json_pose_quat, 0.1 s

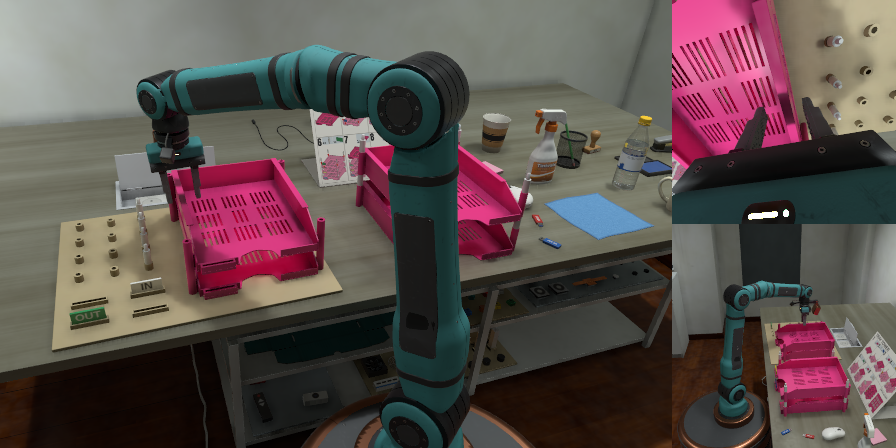R 608 295 146, -1 -6 -100, 12 99 -6, 50. Camera -483 514 734, 75 -41 -52, -46 -89 4
{"arm": {"position": [0.608, 0.295, 0.146], "rotation": [0.003, -0.061, -0.998, 0.030], "gripper": 0.050}}

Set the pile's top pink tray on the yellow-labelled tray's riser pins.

{"arm": {"position": [0.608, 0.295, 0.108], "rotation": [0.002, -0.057, -0.998, 0.034]}}
